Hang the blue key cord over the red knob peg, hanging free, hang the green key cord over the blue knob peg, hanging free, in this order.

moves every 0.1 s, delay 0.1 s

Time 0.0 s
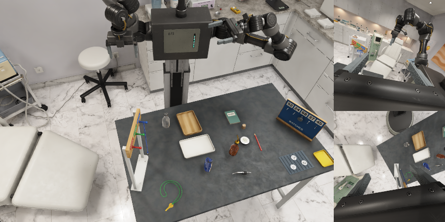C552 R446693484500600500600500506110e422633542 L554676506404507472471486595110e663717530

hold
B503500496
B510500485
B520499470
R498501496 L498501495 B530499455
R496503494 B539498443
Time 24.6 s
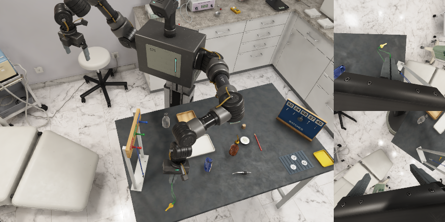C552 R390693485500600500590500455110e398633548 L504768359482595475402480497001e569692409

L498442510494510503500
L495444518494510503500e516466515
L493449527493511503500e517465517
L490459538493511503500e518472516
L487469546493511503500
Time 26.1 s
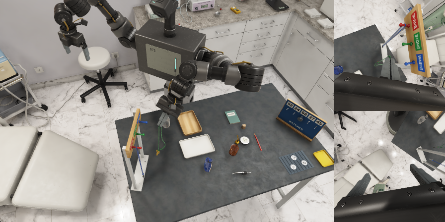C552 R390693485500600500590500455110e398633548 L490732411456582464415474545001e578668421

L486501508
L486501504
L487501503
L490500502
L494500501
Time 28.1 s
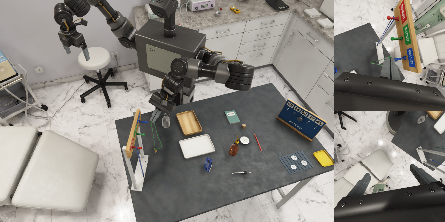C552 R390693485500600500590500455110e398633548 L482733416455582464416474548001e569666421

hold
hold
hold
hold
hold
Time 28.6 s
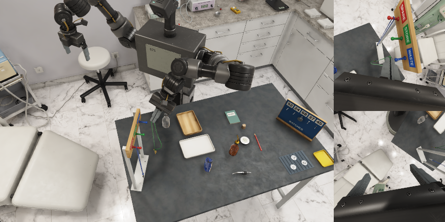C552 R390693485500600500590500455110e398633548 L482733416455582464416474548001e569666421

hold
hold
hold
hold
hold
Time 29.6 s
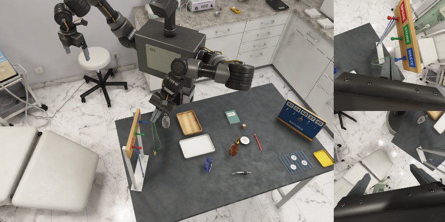C552 R390693485500600500590500455110e398633548 L482733416455582464416474548001e569666421

hold
hold
hold
hold
hold
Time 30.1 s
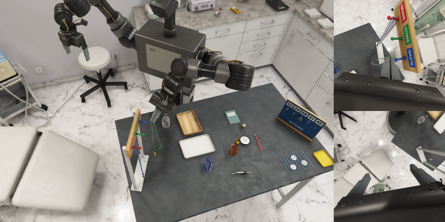C552 R390693485500600500590500455110e398633548 L482733416455582464416474548001e569666421

hold
L495499501
L490499501
L485499502500500499500
L482500502
L481500502
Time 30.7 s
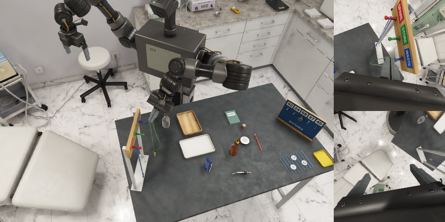C552 R390693485500600500590500455110e398633548 L478733416455582464416474548001e566665421

L482500503e483496502
L487501506e485495503
L492503510
L497505511
L499505510
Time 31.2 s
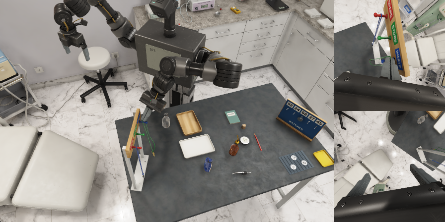C552 R390693485500600500589500455110e398633548 L471734419455582464416475548001e557663422

L500503506
hold
hold
L501500500
hold
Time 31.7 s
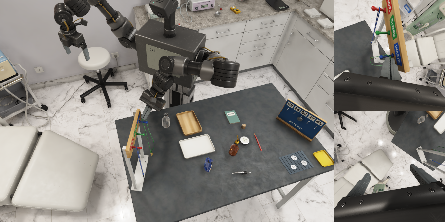C552 R390693485500600500590500455110e398633548 L470735421455582464416475548001e555663422

hold
hold
hold
hold
hold
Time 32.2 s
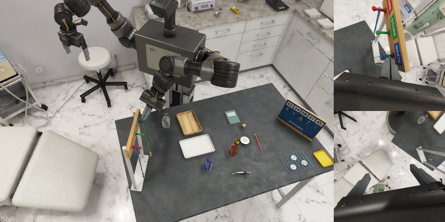C552 R390693485500600500590500455110e398633548 L471735421455582464416475548001e555663422

hold
hold
hold
hold
hold
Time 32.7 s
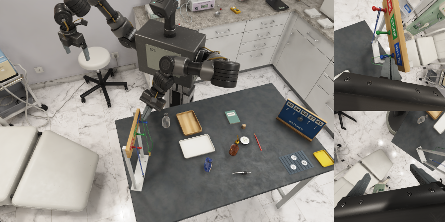C552 R390693485500600500590500455110e398633548 L471735421455582464416475548001e555663422

hold
hold
hold
hold
hold
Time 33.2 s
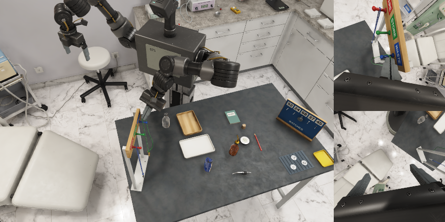C552 R390693485500600500590500455110e398633548 L471735421455582464416475548001e555663422

hold
hold
hold
hold
hold
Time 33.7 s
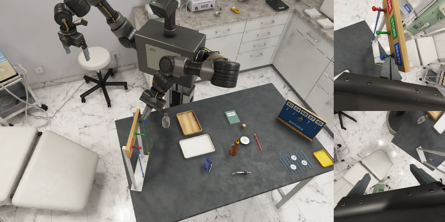C552 R390693485500600500590500455110e398633548 L471735421455582464416475548001e555663422

hold
L500500500500500500510
L500500500500500500508
hold
hold
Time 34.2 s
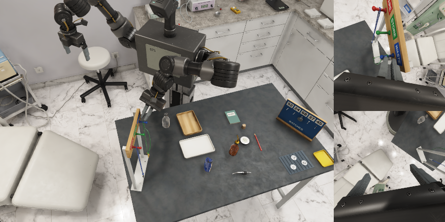C552 R390693485500600500590500455110e398633548 L471735421455582464416475548009e555663422

L500500501
L502497505
L506494509500500501506
L514490512
L523486512500500500519
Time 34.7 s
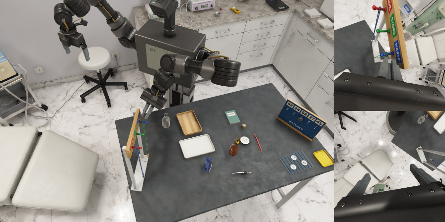C552 R390693485500600500590500455110e398633548 L472734424455582464416474548013e556662423

L528482508
L529482501501500500524
L527482494
L524482489500500499533e534498507
L522482487500500499500e531499508
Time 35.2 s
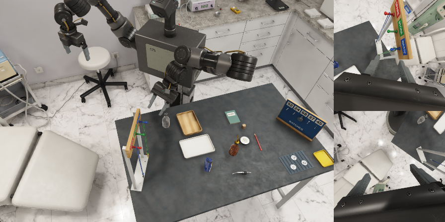C552 R390693485500600500589500455110e398633548 L485725425454582465416474548058e570659426

L521480486500500499533
L522479485
L522480486500500500521
L519484488
L515487490
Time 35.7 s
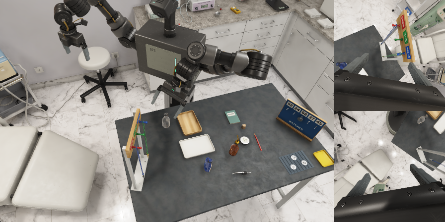C552 R390693485500600500589500455110e398633548 L496715418455582465416474548110e586660429

L508493494
hold
hold
hold
hold
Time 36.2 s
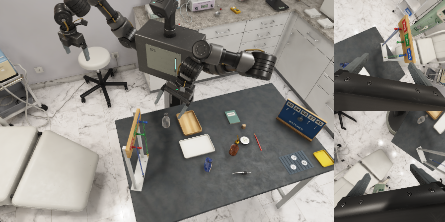C552 R390693485500600500590500455110e398633548 L499713416455582465416474548110e590661430

hold
hold
hold
hold
hold
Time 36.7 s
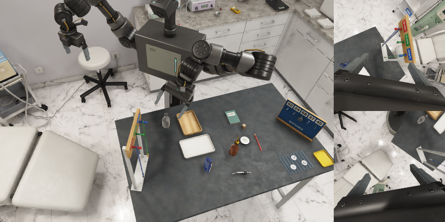C552 R390693485500600500590500455110e398633548 L499713416455582465416474548110e590661430

hold
hold
hold
hold
hold
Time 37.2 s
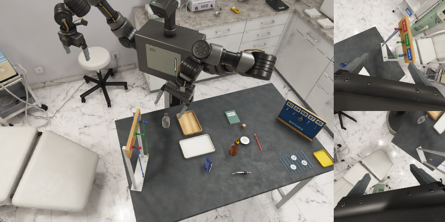C552 R390693485500600500590500455110e398633548 L499713416455582465416474548110e590661430

done
